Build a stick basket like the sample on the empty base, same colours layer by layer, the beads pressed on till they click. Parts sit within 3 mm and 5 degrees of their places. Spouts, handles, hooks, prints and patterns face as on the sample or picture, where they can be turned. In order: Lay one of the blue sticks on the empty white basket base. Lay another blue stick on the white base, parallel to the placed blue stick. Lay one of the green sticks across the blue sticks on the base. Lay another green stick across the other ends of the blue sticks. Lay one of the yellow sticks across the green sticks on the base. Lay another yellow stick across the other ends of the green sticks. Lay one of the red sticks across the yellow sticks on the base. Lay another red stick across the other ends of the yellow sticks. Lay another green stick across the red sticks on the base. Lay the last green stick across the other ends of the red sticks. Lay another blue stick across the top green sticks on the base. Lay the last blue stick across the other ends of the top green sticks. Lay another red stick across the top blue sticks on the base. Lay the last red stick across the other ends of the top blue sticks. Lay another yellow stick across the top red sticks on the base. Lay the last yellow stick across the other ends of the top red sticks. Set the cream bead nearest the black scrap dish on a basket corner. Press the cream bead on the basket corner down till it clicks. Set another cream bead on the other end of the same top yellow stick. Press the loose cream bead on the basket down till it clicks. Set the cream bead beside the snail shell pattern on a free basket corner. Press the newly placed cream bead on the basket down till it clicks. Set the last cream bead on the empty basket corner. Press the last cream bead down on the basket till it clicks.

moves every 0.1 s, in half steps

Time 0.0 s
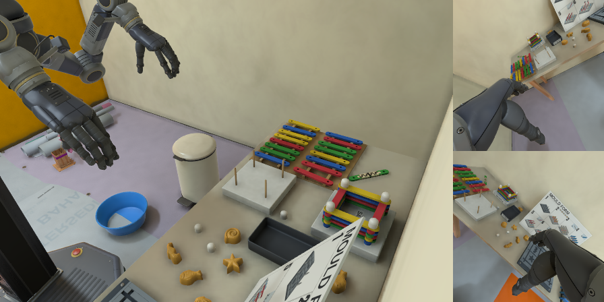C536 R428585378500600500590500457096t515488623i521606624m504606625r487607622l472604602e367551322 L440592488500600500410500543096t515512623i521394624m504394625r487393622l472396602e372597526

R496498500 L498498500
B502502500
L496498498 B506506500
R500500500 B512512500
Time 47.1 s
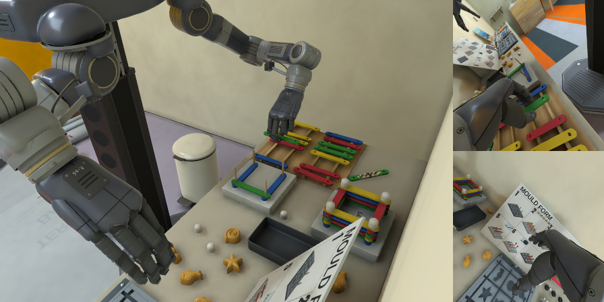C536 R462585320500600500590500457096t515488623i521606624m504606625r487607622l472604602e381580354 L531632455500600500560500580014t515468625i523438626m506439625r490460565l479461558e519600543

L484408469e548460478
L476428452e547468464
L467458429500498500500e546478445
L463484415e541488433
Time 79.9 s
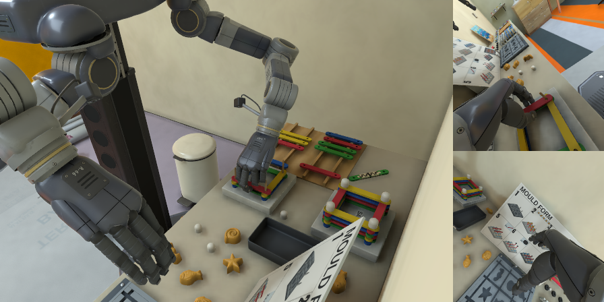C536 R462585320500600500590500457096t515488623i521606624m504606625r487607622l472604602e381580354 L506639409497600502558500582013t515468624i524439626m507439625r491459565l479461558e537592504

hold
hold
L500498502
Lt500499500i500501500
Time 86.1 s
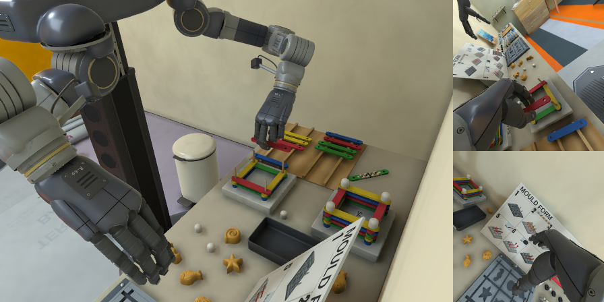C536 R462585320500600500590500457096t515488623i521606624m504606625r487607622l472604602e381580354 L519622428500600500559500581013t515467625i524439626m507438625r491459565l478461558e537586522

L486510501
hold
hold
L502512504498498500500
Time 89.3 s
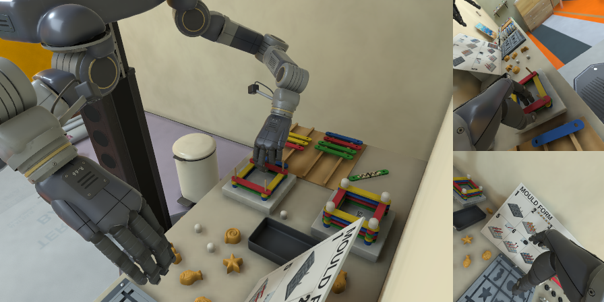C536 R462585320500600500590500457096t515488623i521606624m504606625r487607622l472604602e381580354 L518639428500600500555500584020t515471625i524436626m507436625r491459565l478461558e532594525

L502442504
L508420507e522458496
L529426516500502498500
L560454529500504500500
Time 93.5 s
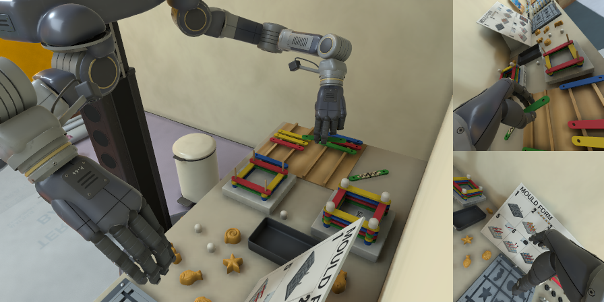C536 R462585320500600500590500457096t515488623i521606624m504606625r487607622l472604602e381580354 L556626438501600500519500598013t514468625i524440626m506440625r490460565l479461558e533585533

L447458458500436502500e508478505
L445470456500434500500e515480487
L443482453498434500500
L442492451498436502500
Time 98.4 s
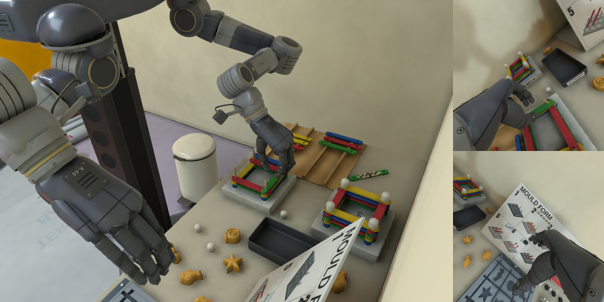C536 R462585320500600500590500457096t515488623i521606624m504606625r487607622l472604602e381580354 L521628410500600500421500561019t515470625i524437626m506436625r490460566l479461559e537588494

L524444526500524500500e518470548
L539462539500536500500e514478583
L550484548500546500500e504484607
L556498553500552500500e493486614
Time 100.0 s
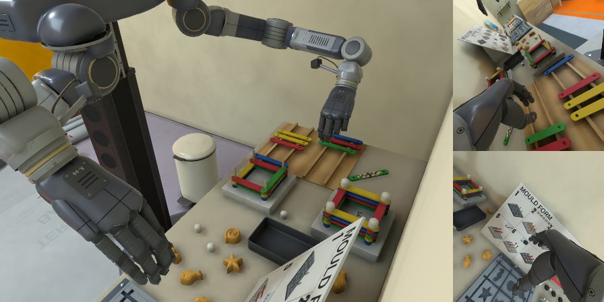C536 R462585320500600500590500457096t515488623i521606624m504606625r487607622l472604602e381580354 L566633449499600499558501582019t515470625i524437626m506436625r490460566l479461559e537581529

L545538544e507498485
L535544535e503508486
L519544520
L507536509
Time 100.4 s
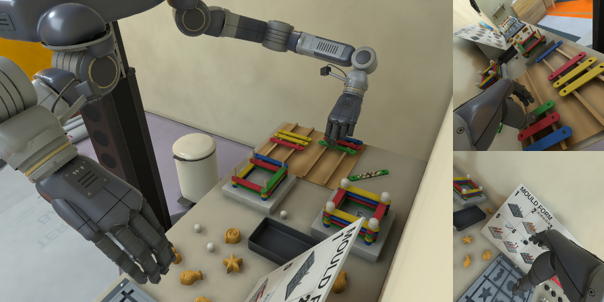C536 R462585320500600500590500457096t515488623i521606624m504606625r487607622l472604602e381580354 L573642455500600500560500580019t515470625i524437626m506436625r490460566l479461559e537583526

L502528504
L500518502
L496514500
L496510498
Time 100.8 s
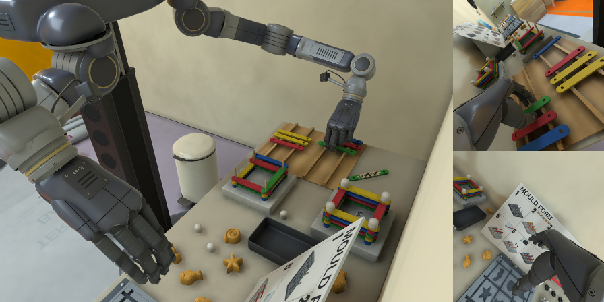C536 R462585320500600500590500457096t515488623i521606624m504606625r487607622l472604602e381580354 L573646455500600500560500580019t515470625i524437626m506436625r490460566l479461559e536585525

hold
L498500500
L498500502
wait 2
Lt500497500i500503500m500502500
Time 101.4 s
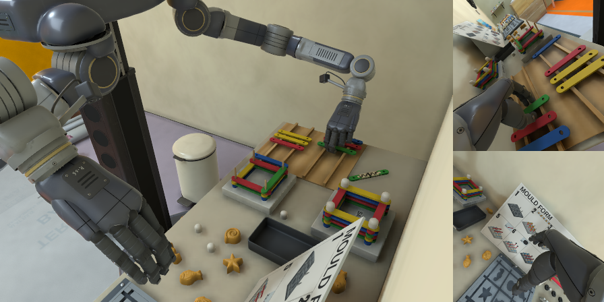C536 R462585320500600500590500457096t515488623i521606624m504606625r487607622l472604602e381580354 L573647455500600500560500580019t515470625i524437626m506436625r490460566l479461559e536586525

Lt500494500i500507500m500505500
Lt500494500m500505500
Lt500499499i500502499m500506499
Lt500496498i499503498m500501499
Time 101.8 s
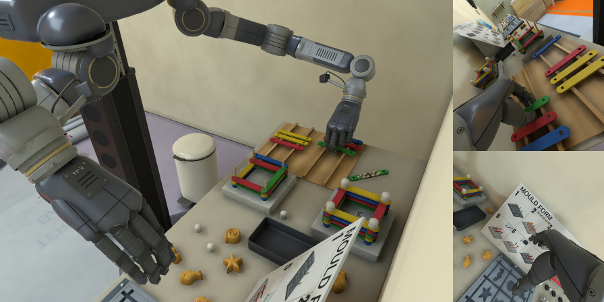C536 R462585320500600500590500457096t515488623i521606624m504606625r487607622l472604602e381580354 L572647455500600500560500580013t515468625i524440626m506440626r490460566l479461559e536586525

L498486502t501496499r500500499l500500499
L496466500
L483448493500494500500i500502500e502480520
L463438485500484500500e495480536
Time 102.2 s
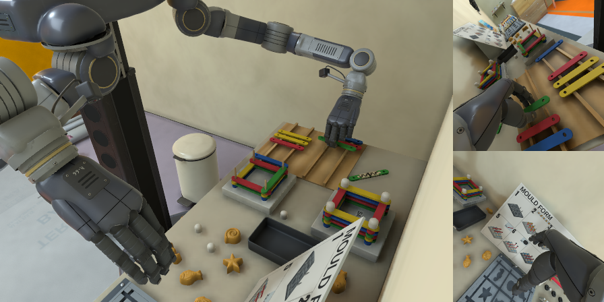C536 R462585320500600500590500457096t515488623i521606624m504606625r487607622l472604602e381580354 L571640454500600500559500581013t515468625i524440626m506440625r490460565l478461559e537583528

L444438478500470500500e484488549
L432446471500460500500e478494552
L428452468500452500500e478494548
L426452466498444502500e481488543
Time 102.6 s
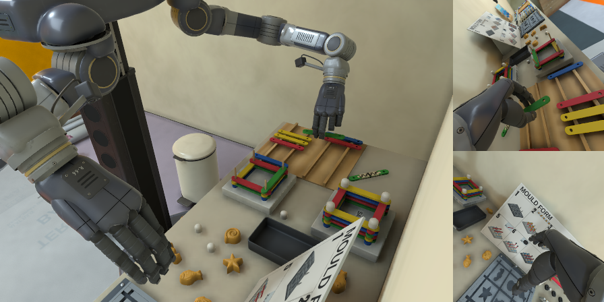C536 R462585320500600500590500457096t515488623i521606624m504606625r487607622l472604602e381580354 L558628448501600501534499594013t515468625i524440626m506439625r490460565l478461559e533581539

L426456466500440502500e487480537
L424460468500438502500e496476520
L424470468500438500500e504486502
L424482466498440500500
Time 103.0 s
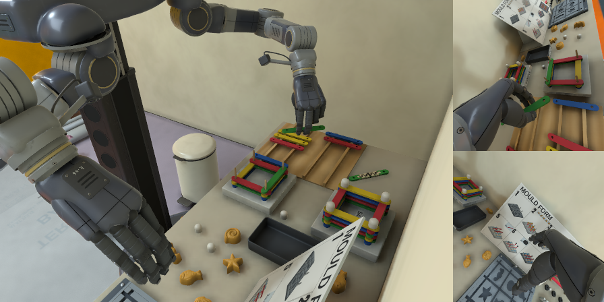C536 R462585320500600500590500457096t515488623i521606624m504606625r487607622l472604602e381580354 L541620441501600501488499599013t515468625i524440626m506439625r490460565l478461559e532576543

L425492464498440502500
L425496464500440502500
L423498464500440500500
L419498462498442500500
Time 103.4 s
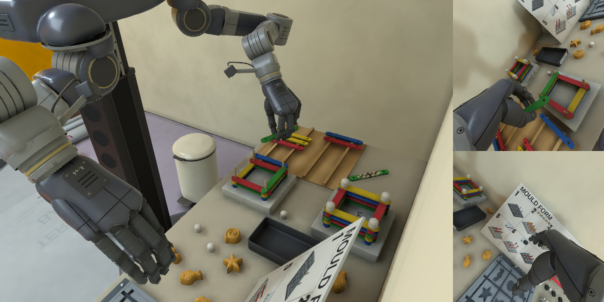C536 R462585320500600500590500457096t515488623i521606624m504606625r487607622l472604602e381580354 L524619433500600501447499585013t515468625i524440626m506439625r490460565l478461559e538579528

L419498462498446500500
L421502462498454500500
L426508466500466500500e493516363
L448516478500480500500
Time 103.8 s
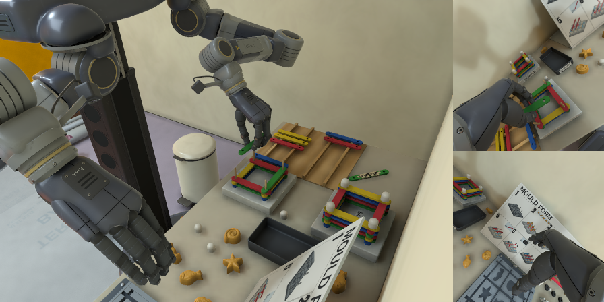C536 R462585320500600500590500457096t515488623i521606624m504606625r487607622l472604602e381580354 L507620425500600500422500562013t515468625i524440626m506439625r490460565l478461559e539585497

L471518490500490500500
L488512499
hold
hold
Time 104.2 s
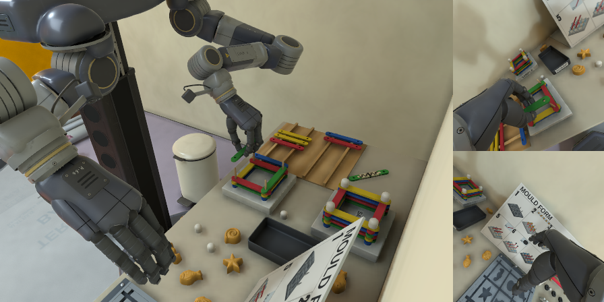C536 R462585320500600500590500457096t515488623i521606624m504606625r487607622l472604602e381580354 L503622423500600500419500559013t515468625i524440626m506439625r490460565l478461559e538586492

hold
L496510502
L492522503500498500500
L492526505500496500500
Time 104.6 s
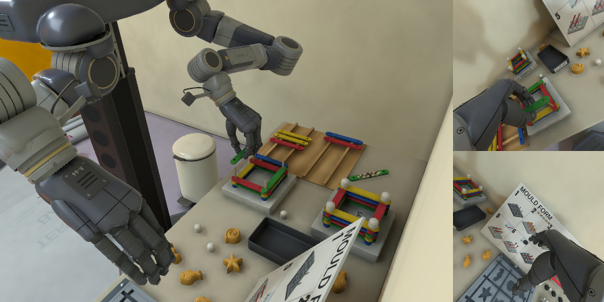C536 R462585320500600500590500457096t515488623i521606624m504606625r487607622l472604602e381580354 L502625423500600500419500558013t515468625i524440626m506439625r490460565l478461559e537588492

L496522504500496500500
L500518500
L502514498
L502510500
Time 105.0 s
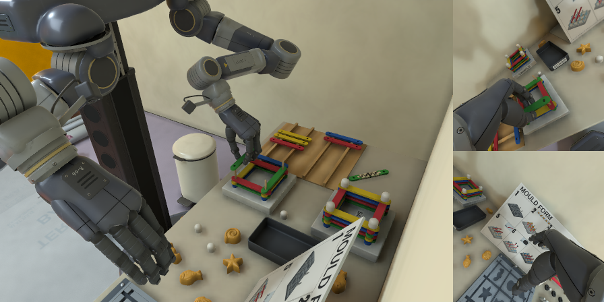C536 R462585320500600500590500457096t515488623i521606624m504606625r487607622l472604602e381580354 L502629423500600500418500557013t515468625i524440626m506439625r490460565l478461559e536590492

L500506502
L500504504
L500504504
hold
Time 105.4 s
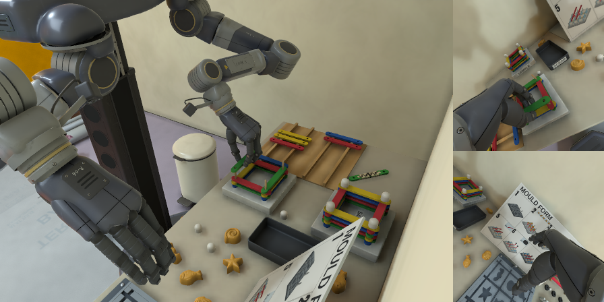C536 R462585320500600500590500457096t515488623i521606624m504606625r487607622l472604602e381580354 L503631423500600500418500557013t515468625i524440626m506439625r490460565l478461559e536590493

hold
hold
L498514502e500498500
L498528502e500504504
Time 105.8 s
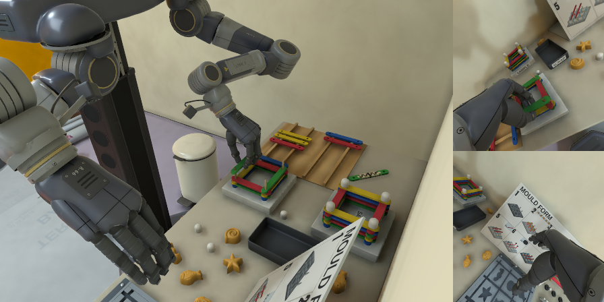C536 R462585320500600500590500457096t515488623i521606624m504606625r487607622l472604602e381580354 L502633423500600500418500557013t515468625i524440626m506439625r490460565l478461559e536590493

L500532502e498508506
L500528502
L498516502
hold
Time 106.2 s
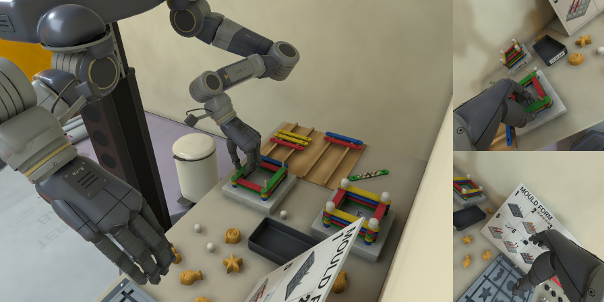C536 R462585320500600500590500457096t515488623i521606624m504606625r487607622l472604602e381580354 L502638423500600500418500557013t515468625i524440626m506439625r490460565l478461559e535592494

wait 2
Lt500498500i500502500m500501500
Lt501500500i500501500m500501500
Lt500501500i500498500m500498500
Lt500503500i500497500m500497500
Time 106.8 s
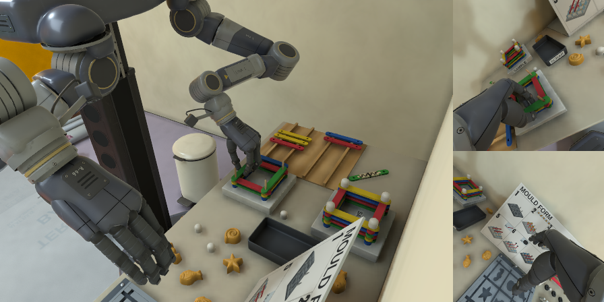C536 R462585320500600500590500457096t515488623i521606624m504606625r487607622l472604602e381580354 L502638423500600500418500557014t515469625i524440626m506439626r490460565l478461559e535592494

Lt500504500i500495500m500495500
Li500495500
Lt500502499i499497499m500498500r500500501l500500501
Lt500500499
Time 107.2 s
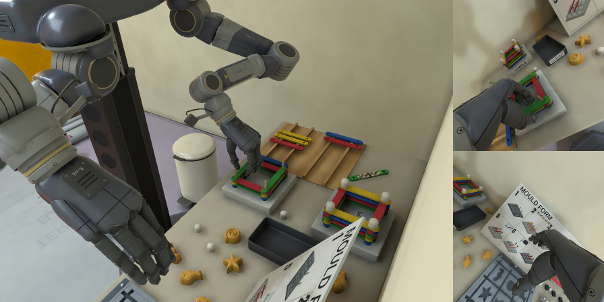C536 R462585320500600500590500457096t515488623i521606624m504606625r487607622l472604602e381580354 L502638423500600500418500557023t515473625i524434626m506434626r490460565l478461559e535592494

Ll501500501
Lt500499500
L500496504
L500488504
L500480502500502500500
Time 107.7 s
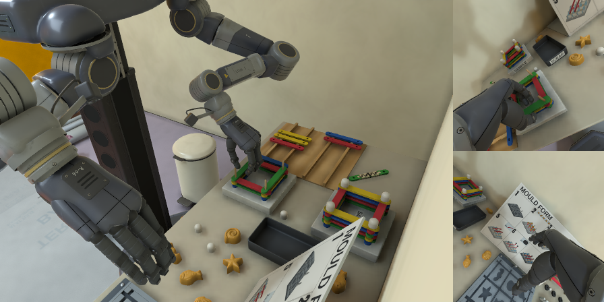C536 R462585320500600500590500457096t515488623i521606624m504606625r487607622l472604602e381580354 L502637423500600500418500557022t515472625i523434625m506434626r490460566l479461560e535592494

L500472502500508500500
L500464502500518500500
L500456502498530500500e518464524
L501454508500542500500e523454542
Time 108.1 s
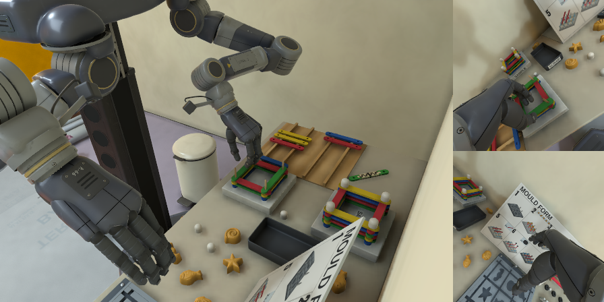C536 R462585320500600500590500457096t515488623i521606624m504606625r487607622l472604602e381580354 L502629423500600500426500568022t515472625i523434625m506434626r490460566l479461560e538587496

L509456515500552500500e521452568
L516464523500558500500e515454595
L524478532500562500500e503454615
L529490536500566500500e492450622
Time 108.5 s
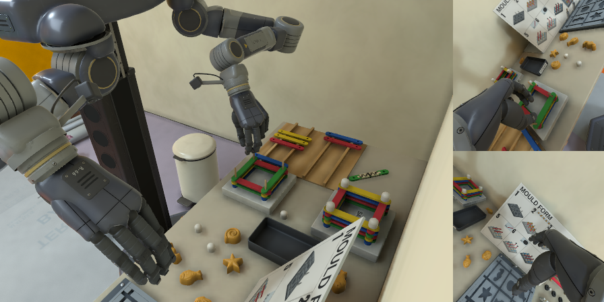C536 R462585320500600500590500457096t515488623i521606624m504606625r487607622l472604602e381580354 L506622427500600501461499592022t515472625i523434625m506434626r490460566l479461560e542576516

L531498541500568502500
L531502539500566502500
L531504537498562500500e481448563
L529506534498560500500
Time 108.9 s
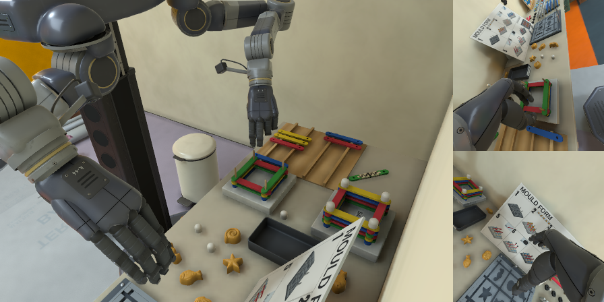C536 R462585320500600500590500457096t515488623i521606624m504606625r487607622l472604602e381580354 L513622435500600501509499600022t515472625i523434625m506434626r490460566l479461560e538565535

L526514532500558500500
L520522526500554500500
L513526517500550502500
L505526510500542500500
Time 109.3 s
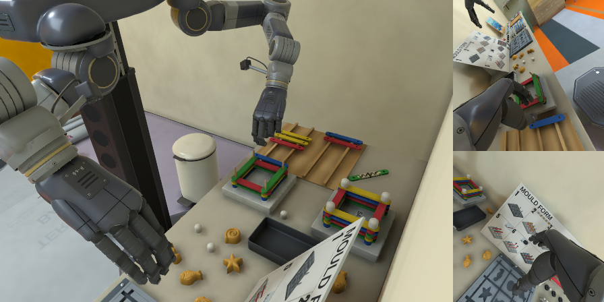C536 R462585320500600500590500457096t515488623i521606624m504606625r487607622l472604602e381580354 L518626440500600500548500588022t515472625i523434625m506434626r490460566l479461560e536569538

L500520506500528500500
L498512504500514500500
L498504502500506500500
hold
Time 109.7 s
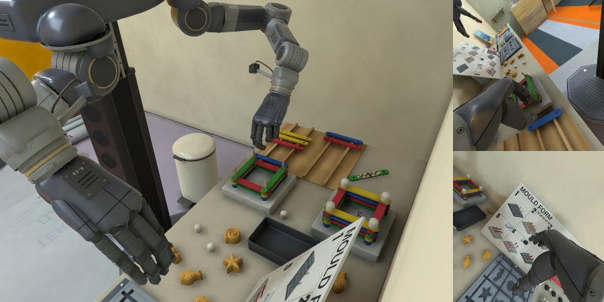C536 R462585320500600500590500457096t515488623i521606624m504606625r487607622l472604602e381580354 L518629441500600500559500581022t515472625i523434625m506434626r490460566l479461560e536572537

L500500502
hold
L501506508500500498500t500498500m500501500
L511520519504500494500r500500499l500500499e500490506
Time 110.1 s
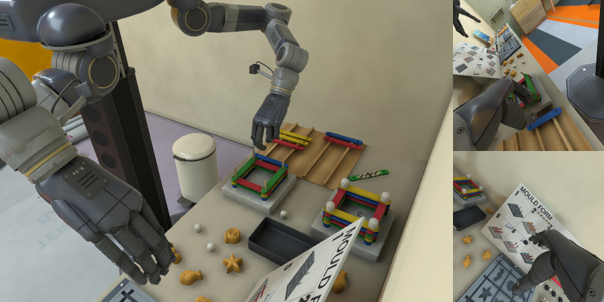C536 R462585320500600500590500457096t515488623i521606624m504606625r487607622l472604602e381580354 L519631442501600501560499580021t515471625i523434625m506435626r490460566l479461560e536572537

L518536529509500493500r501500500l500501500
L519554536511500493500t500498500i500501500m500501500r500500499
L518558531509500493500t500500499i500503500m500501500r500500501
L509544517t500500499m500501500
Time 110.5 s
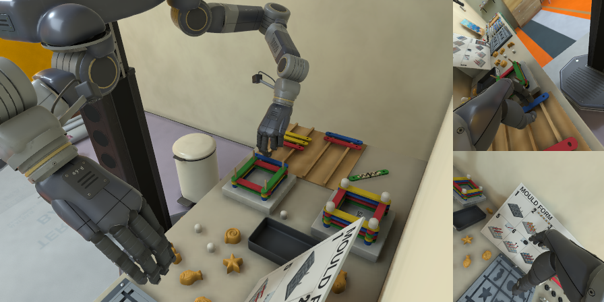C536 R462585320500600500590500457096t515488623i521606624m504606625r487607622l472604602e381580354 L523642448506600507559491580018t515469624i523436625m506436626r490460566l479461560e535573539

L503526508502500498500t500501500
L503512508
L507502513l500499500
L509502517e497492510
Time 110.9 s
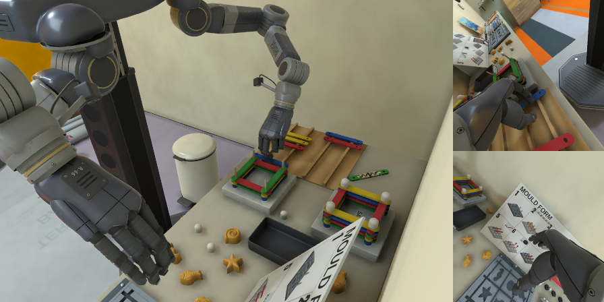C536 R462585320500600500590500457096t515488623i521606624m504606625r487607622l472604602e381580354 L524644449506600508559490580018t515470624i523437625m506436625r490460566l479461560e534575540

L507496515500500500500i501499500
L502478506496500502500
L493464491494500504500
L480458470494500506500
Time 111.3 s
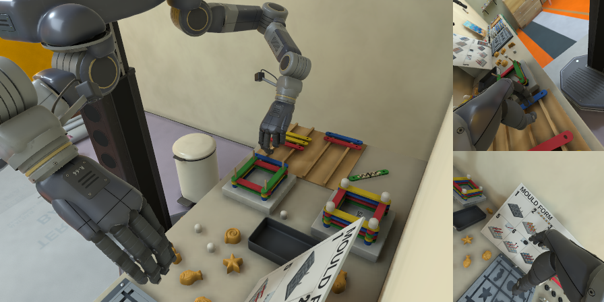C536 R462585320500600500590500457096t515488623i521606624m504606625r487607622l472604602e381580354 L524639449504600505559494580018t515470624i524437625m506436625r490460566l478461560e534573541

L473460460491500507500
L475470466492500505500i499500500
L484482479494500504500e507498489
L493490491
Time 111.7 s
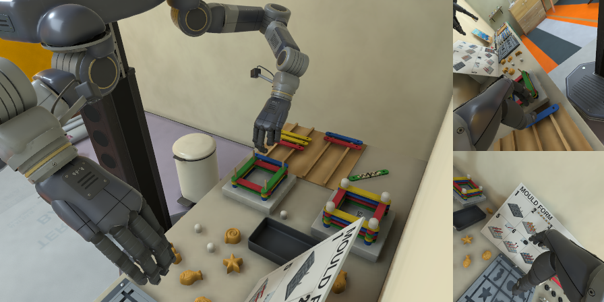C536 R462585320500600500590500457096t515488623i521606624m504606625r487607622l472604602e381580354 L520634442501600500560499580018t515470624i524436625m506436625r490460566l478461560e536573538

hold
hold
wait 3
L500502502
hold
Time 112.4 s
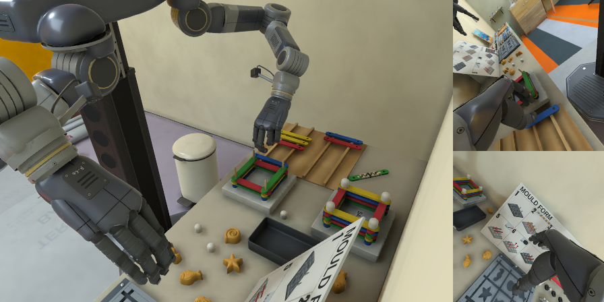C536 R462585320500600500590500457096t515488623i521606624m504606625r487607622l472604602e381580354 L519633442500600500560500580018t515470624i523436625m506436625r490460566l478461560e536573538

L500500502
hold
hold
L505518510494500506500
L512538521487500509500
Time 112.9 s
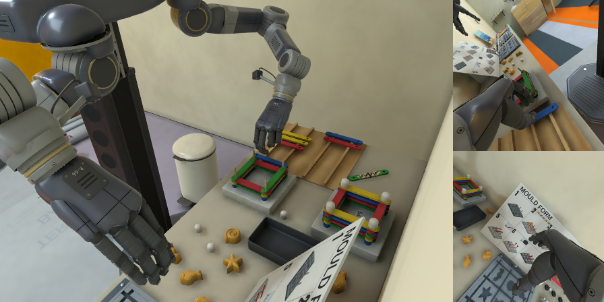C536 R462585320500600500590500457096t515488623i521606624m504606625r487607622l472604602e381580354 L520636443497600497559504580018t515470624i523436625m506436625r490460566l478461560e535575539

L511548519487500509500
L505548510492500505500
L502536506e490520501
L502520504
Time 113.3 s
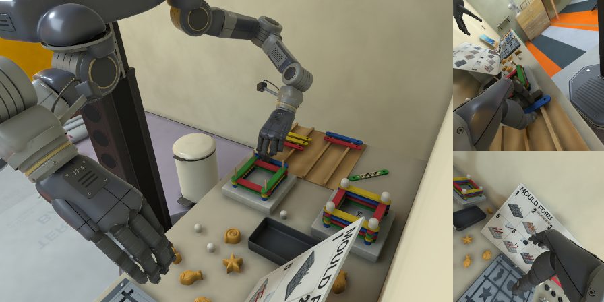C536 R462585320500600500590500457096t515488623i521606624m504606625r487607622l472604602e381580354 L522645445494599492559510580018t515470624i523436625m506436625r490460566l478461560e529584543

L500508504
L502504504502500498500
L502502506506500496500
L502502506508500495500
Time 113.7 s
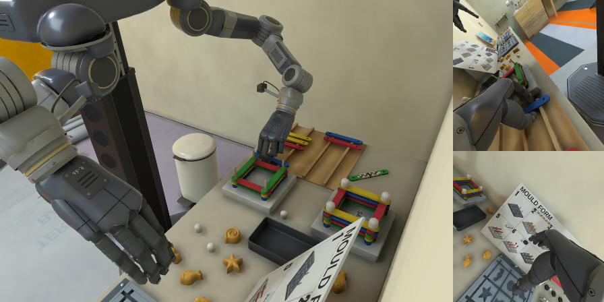C536 R462585320500600500590500457096t515488623i521606624m504606625r487607622l472604602e381580354 L522647446496600495559507580018t515470624i523436625m506436626r490460566l478461560e530584542

L502502504509500493500
L502502504509500493500
hold
L498498502502500498500
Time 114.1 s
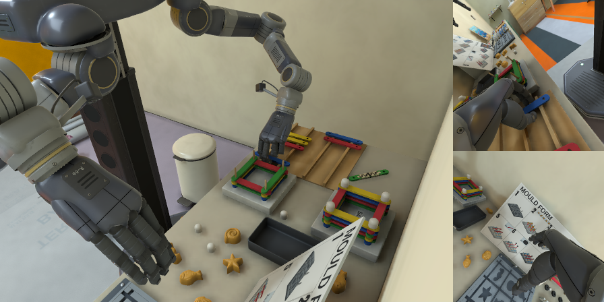C536 R462585320500600500590500457096t515488623i521606624m504606625r487607622l472604602e381580354 L523647446500600500559500580018t515470624i523436625m506436626r490460566l478461560e532581541

hold
hold
L500500502t500496500i500503500m500505500
Lt500495500i500504500
Lt500495500i500504500m500506500
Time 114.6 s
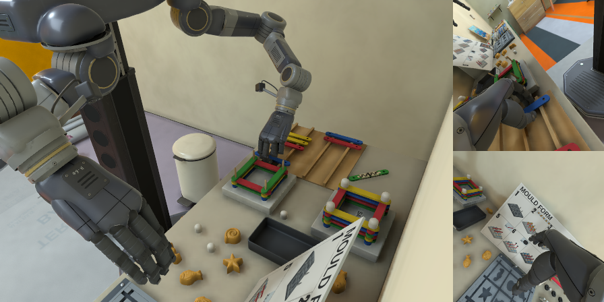C536 R462585320500600500590500457096t515488623i521606624m504606625r487607622l472604602e381580354 L523647446500600500560500580014t515468625i523439625m506439626r490460566l478461560e532580540

Lt500499500i501500500m500501499
L500496502t500498499m500501499r500500499l501500499
L498478502
L498452502i499500500r500500498e508472505
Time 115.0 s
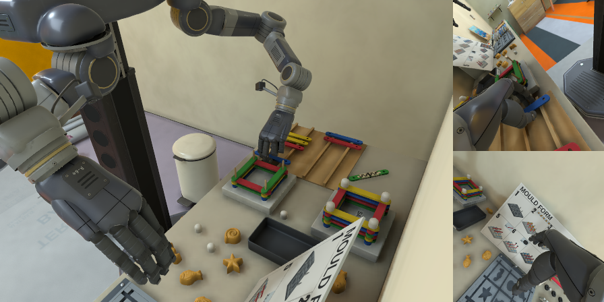C536 R462585320500600500590500457096t515488623i521606624m504606625r487607622l472604602e381580354 L523645446500600500560500580014t515468625i524438625m506439626r490460566l479461559e532580541

L498424502l500500499e509458509
L498406500e512450503
L493404489e517448493
L484414473
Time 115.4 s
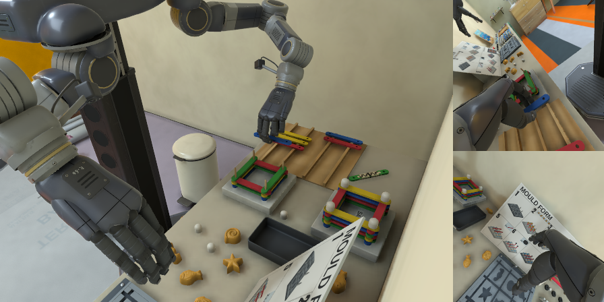C536 R462585320500600500590500457096t515488623i521606624m504606625r487607622l472604602e381580354 L522626445500600500559500580014t515468624i523438626m506439626r490460564l479461558e535569541

L472446444
L460478419e538482419
L455496408e536488404
L455500408e528494400
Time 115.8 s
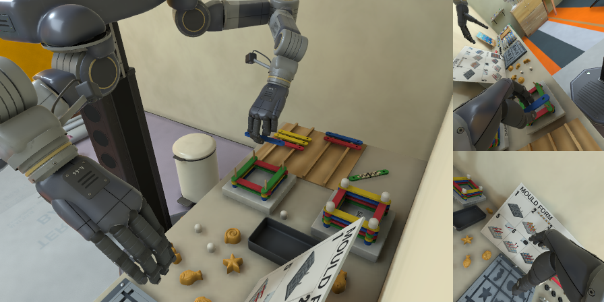C536 R462585320500600500590500457096t515488623i521606624m504606625r487607622l472604602e381580354 L515619429500600501560500580014t515468624i523438626m506439626r490460564l479461558e542564525

L455502410498498500500e520494399
L456504416e512496403
L467512437e504506426
L481520462e500508454
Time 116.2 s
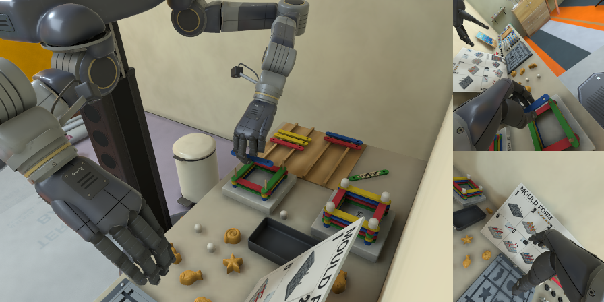C536 R462585320500600500590500457096t515488623i521606624m504606625r487607622l472604602e381580354 L505621411500600501559499581014t515468624i523438626m506439626r490460564l479461558e545564505

L491516485e499508482
hold
hold
hold
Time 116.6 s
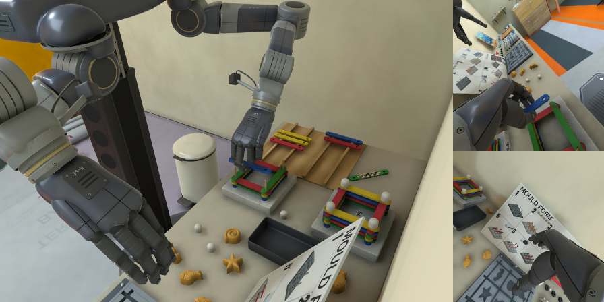C536 R462585320500600500590500457096t515488623i521606624m504606625r487607622l472604602e381580354 L504623409500600500559500581014t515468624i523438626m506439626r490460564l479461558e545565502

L500510504500502500500
L502520506500504500500
L503524508500506500500
L504522506
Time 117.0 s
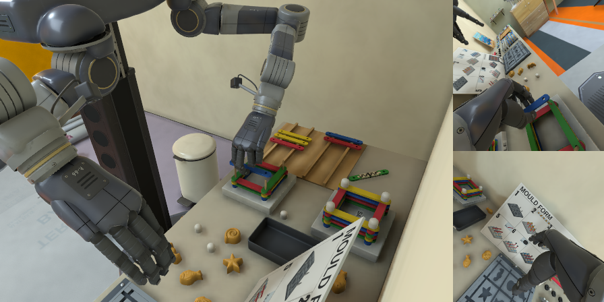C536 R462585320500600500590500457096t515488623i521606624m504606625r487607622l472604602e381580354 L505626410500600500561500579014t515468624i523438626m506439626r490460564l479461558e544567503

L500518502500502500500
L496514500
L496510500
L500506502
